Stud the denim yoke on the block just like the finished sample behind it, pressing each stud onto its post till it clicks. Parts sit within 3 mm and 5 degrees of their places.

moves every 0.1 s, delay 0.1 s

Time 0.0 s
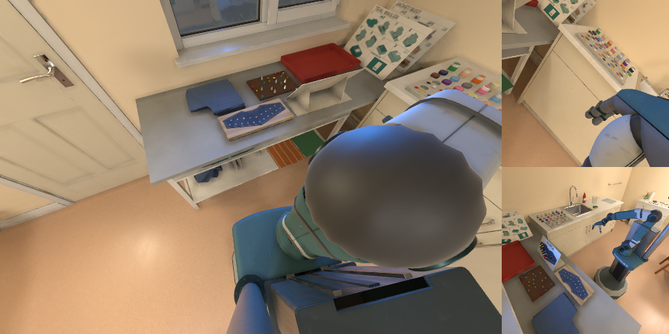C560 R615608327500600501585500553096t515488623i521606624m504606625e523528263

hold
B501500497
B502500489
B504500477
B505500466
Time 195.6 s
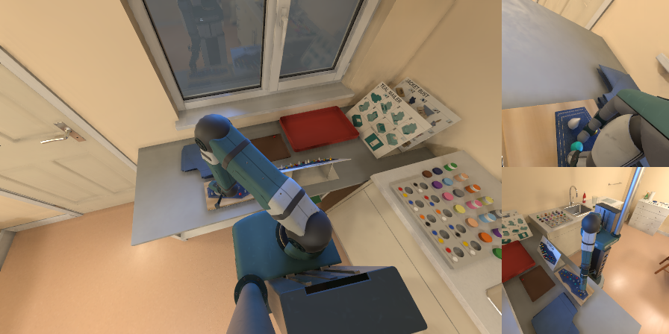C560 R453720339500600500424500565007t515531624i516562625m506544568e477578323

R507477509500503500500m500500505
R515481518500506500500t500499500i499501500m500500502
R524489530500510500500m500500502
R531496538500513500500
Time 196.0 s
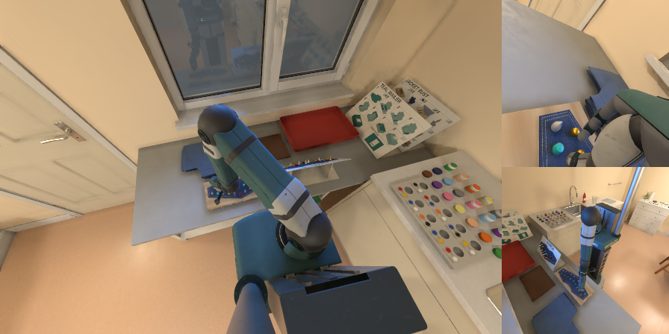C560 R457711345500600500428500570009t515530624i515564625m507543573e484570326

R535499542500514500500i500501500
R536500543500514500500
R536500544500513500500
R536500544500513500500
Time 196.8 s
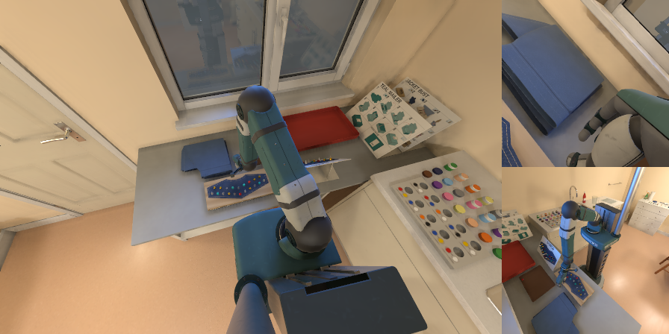C560 R484711380500600499460500592010t515530624i515565625m507543574e507572342

R537500543501511500500
R536500543501510500500
R536500542500510500500
R537499542500509500500
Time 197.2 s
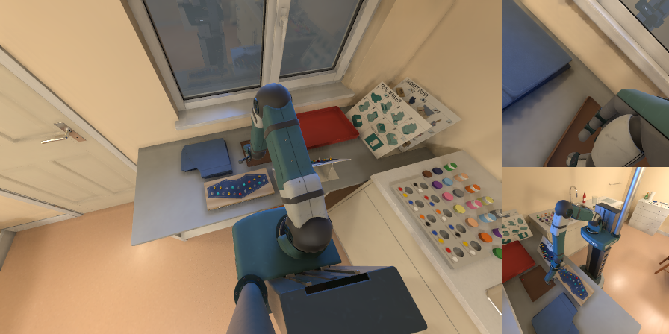C560 R499711397500600499475500597010t515530624i515565625m507543574e518574347

R537499542501508500500
R537500543501508500500
R536500543501508500500
R536500542500507500500
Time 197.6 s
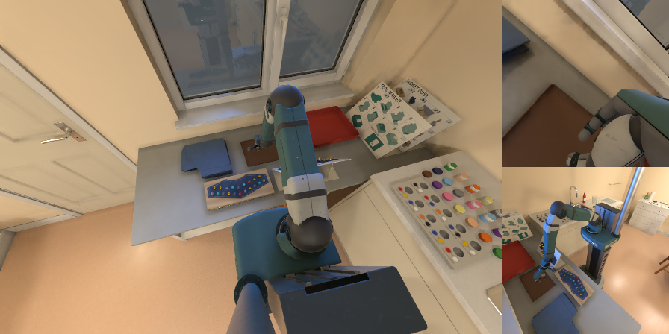C560 R514711415500600500487500599010t515530624i515565625m507543574e527579351

R536499541500507500500
R536500542501507500500
R536501542501506500500
R535503541501506500500
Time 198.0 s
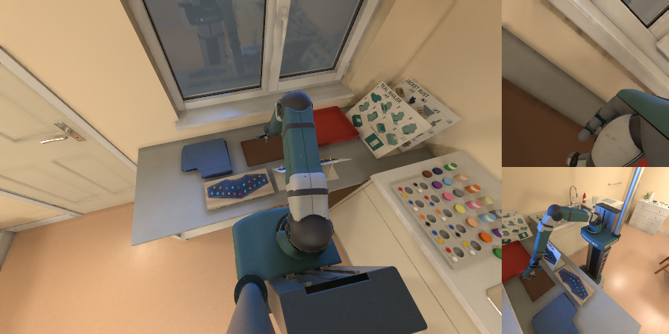C560 R528711433500600500498500600010t515530624i515565625m507543574e535588354

R532508538501505500500
R528514533500504500500
R520516522
R510515511501501500500
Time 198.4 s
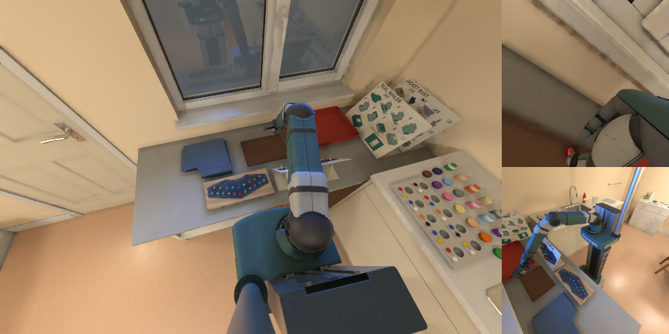C560 R541715448500600499505501600010t515530624i515565625m507543574e540602357

R504509503
hold
hold
R500500500
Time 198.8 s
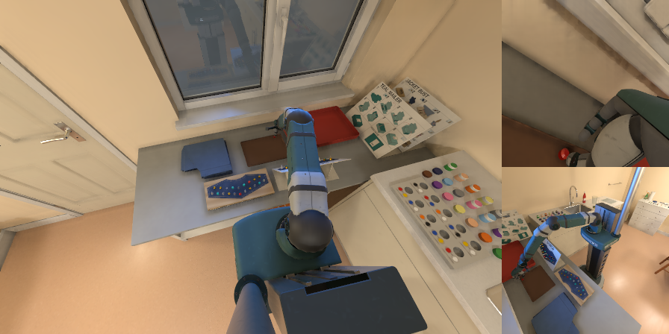C560 R542718450500600500505500600010t515530624i515565625m507543574e541605357

R500501500i500501500
R500507500500500500500t500503499i500497499m500500499
R500514500t500499500i500501500m499500500
R500515500t500502500i500498500m500500499
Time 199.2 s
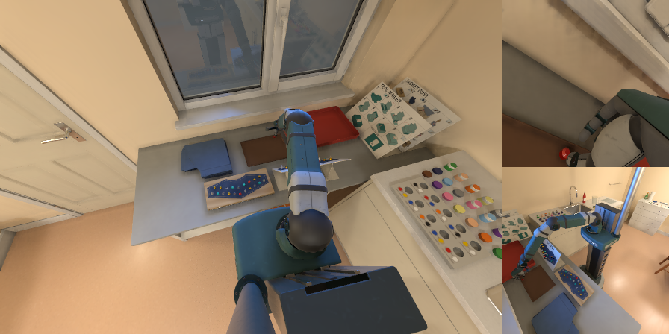C560 R542721450500600500505500600008t515531623i515564625m506543573e541608357

R500511500t500502500i500498500m500500497
R500506495
R499502492t500502500i500498500m500500497
R499500491t500497501i500502501m500500502
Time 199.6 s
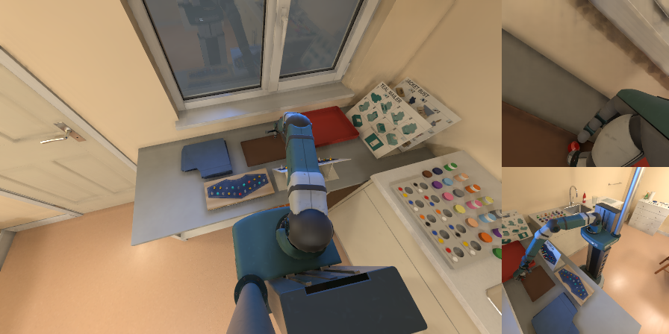C560 R542725448500600500505500600005t515533624i516562625m506543571e541609357

R499500491
R500500491
R500500492m500500502
R500500494i499500500
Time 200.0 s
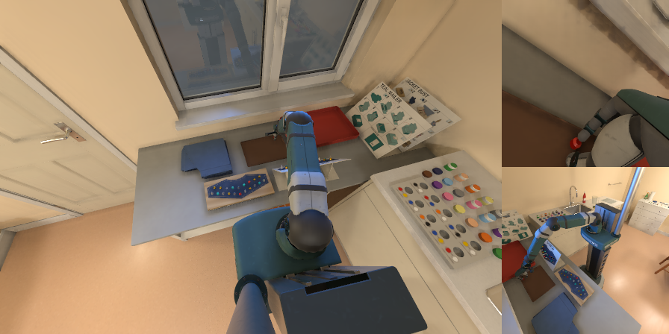C560 R542724445500600500505500600010t515530624i516565626m507543573e541606357

R500500498
R500500504
R500500508
R500500507
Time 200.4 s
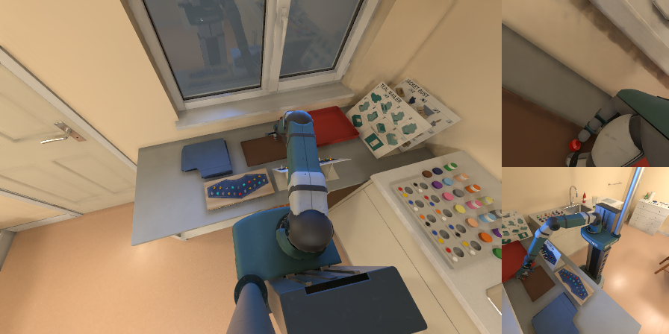C560 R542724446500600500505500600010t515529624i515565626m507543574e541607357

Ri500499500
hold
hold
R501502500
R501504501t500501500i500499500
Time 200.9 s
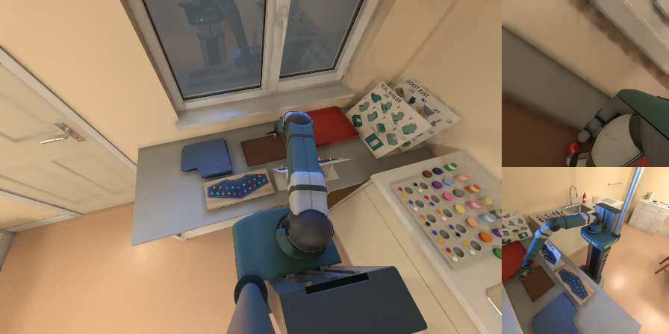C560 R542724446500600500505500600010t515529624i515564626m507543574e541608357

R500506501
R500507500
Rt500501500
hold
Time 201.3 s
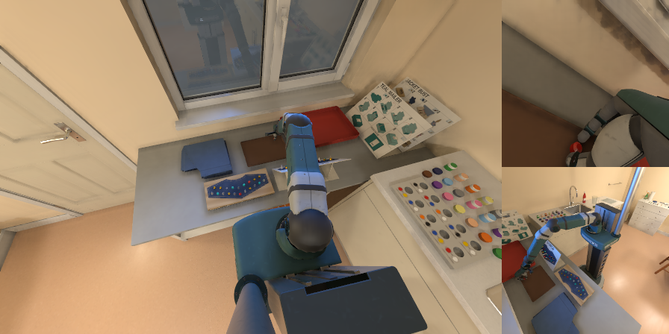C560 R542727447500600500505500600008t515530624i515563626m507543574e541610357

Rt500505500i501494500
Rt500505500
R500502499t500505500i501493500
Rt500505500i501491499
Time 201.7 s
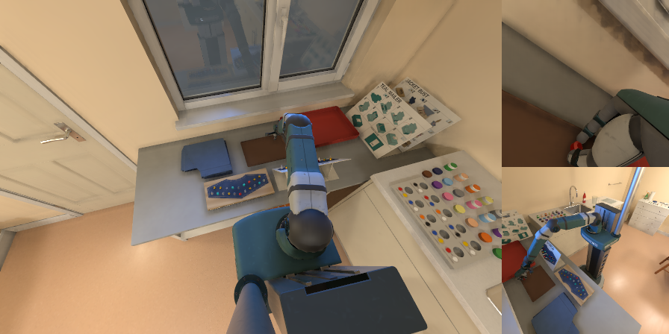C560 R542726447500600500505500600003t515534625i516561627m507543574e541610357

Rt500503499i501493498
Rt500505498i501492497m500500497
hold
Rm500500497
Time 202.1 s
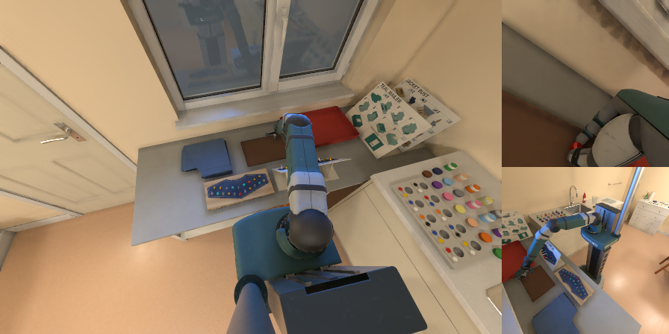C560 R542726447500600500505500600002t515535624i515559626m507543572e541610357

Rm500500497
hold
Rt501504499m500500497
R500500499
R500491499
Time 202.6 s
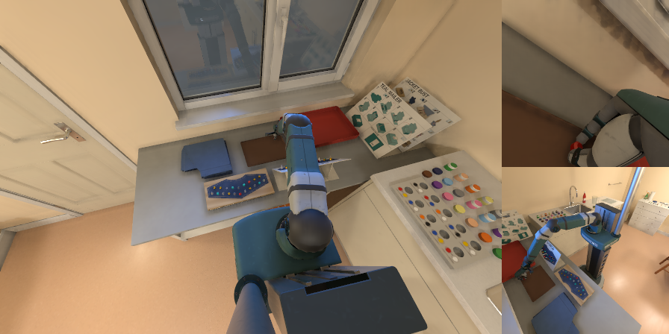C560 R542726447500600500505500600002t515534624i516559626m507544568e541610357

R499479498
R495471494500499500500
R489470486500498500500
R479475474500497500500
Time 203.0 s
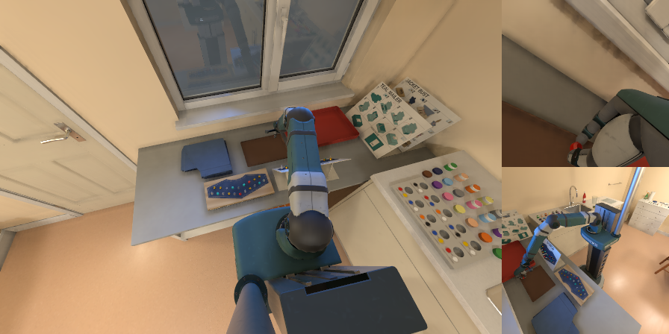C560 R540716444500600500504500600002t515534625i516558626m507544568e540598356

R471481463499495500500
R466489457499494500500
R464496456499494500500
R464500456499493500500
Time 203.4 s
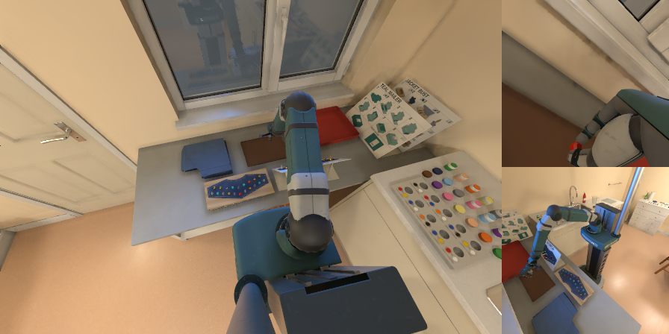C560 R527711427500600500496500600002t515534625i516558626m507544568e533583353

R463501456499493500500
R463501455500492500500
R463501455500492500500
R463500455499491500500
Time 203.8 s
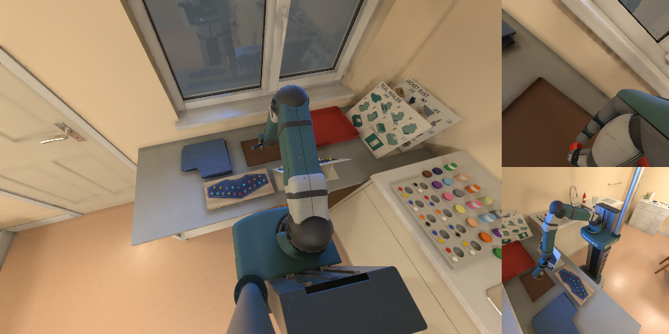C560 R512711408500600501485499599002t515534625i516558626m507544568e525576349

R463500456499491500500
R462500455499490500500
R462500456500490500500
R463501455500489500500
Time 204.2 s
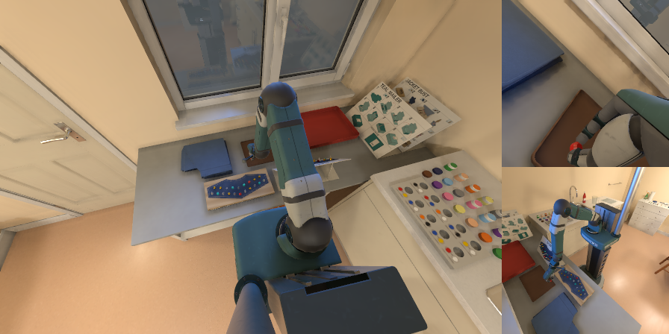C560 R497711390500600500471500596002t515534625i516558626m507544568e515572345

R463501455499489500500
R463500455499488500500i501495499
R462500455500488501500
R462500454500487501500
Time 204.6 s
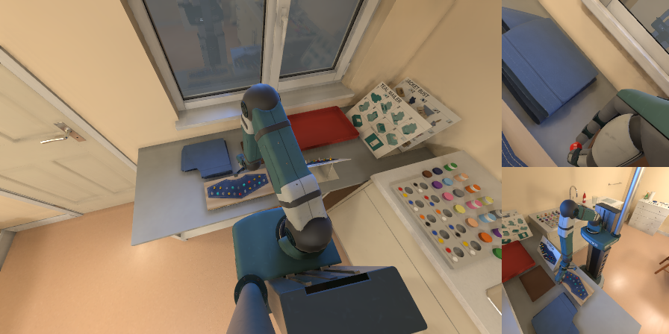C560 R483711371500600501455500589002t515534625i516559626m507544568e503571339

R463501455499486500500
R464501456499486500500
R467502459499487500500
R475505470500491501500
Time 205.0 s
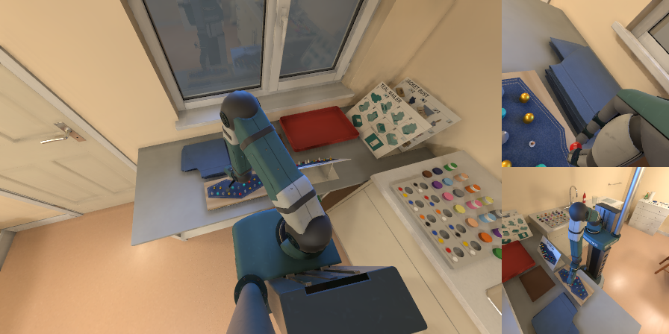C560 R469711353501600500438500579002t515534625i516559626m507544568e491570331

R484508482500495501500
R492506491
R497502497499499500500
hold
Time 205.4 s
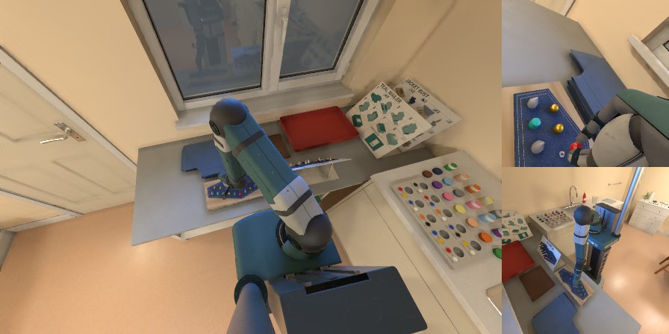C560 R465714349500600500434500575002t515534625i516559626m507544568e486573329

hold
R500508500
R500515500
R500515500
